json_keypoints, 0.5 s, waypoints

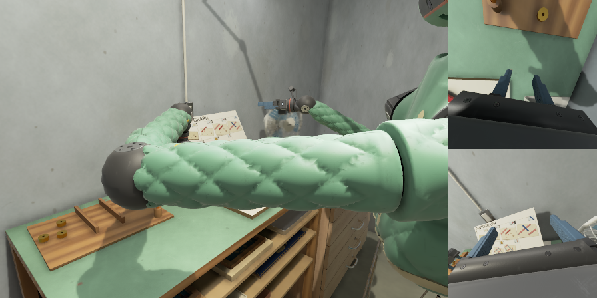R 623 -667 1182, 100 -3 -7, -5 -97 -23, 110. L 812 -132 991, 8 5 -100, 88 -48 4, 44. Camera 308 676 1345, 35 -89 -28, -93 -37 0
{"right": {"points": [503.8, -663.9, 1191.4, 626.5, -604.3, 1197.6, 620.4, -730.6, 1167.4]}, "left": {"points": [802.9, -138.3, 1110.7, 840.3, -147.6, 992.6, 784.1, -116.9, 989.8]}}

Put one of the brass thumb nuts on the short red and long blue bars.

{"right": {"points": [503.9, -663.5, 1191.6, 626.6, -604.0, 1197.8, 620.4, -730.3, 1167.6]}, "left": {"points": [891.1, -39.3, 1099.7, 922.9, -47.8, 979.9, 861.2, -30.3, 979.5]}}
